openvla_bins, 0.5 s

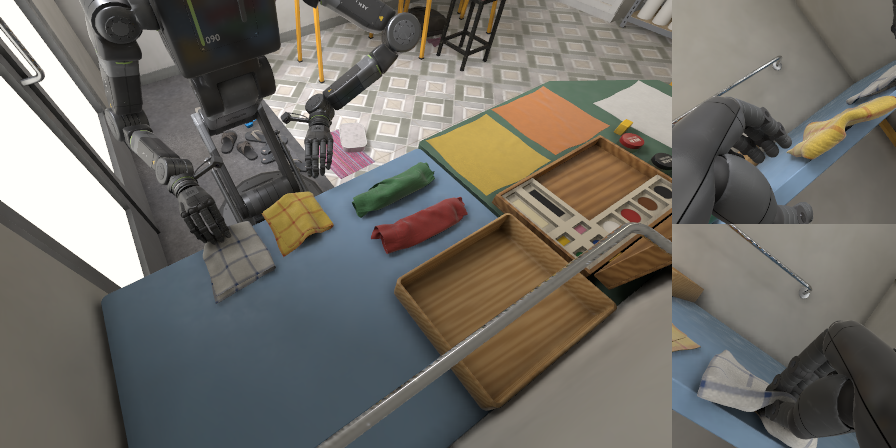R -265 24 761, 48 86 17, 38 -2 -93, 0, tips 15 37 125, 22 50 126, 4 49 126, -13 47 121, -27 49 109. L -62 -141 885, 1 100 9, 2 -9 100, 53, tips 15 -13 124, 21 -81 126, 4 -81 125, -12 -82 122, -28 -83 109. Base. Camera 663, -2 -57 -82

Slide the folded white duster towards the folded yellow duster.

126 121 141 128 128 128 0 128 128 128 128 128 128 128 128 128 128 128 128 128 128 128 128 128 128 128 128 128 140 128 128 128 128 128 128 128 128 128 128 128 128 128 128 128 128 128 128
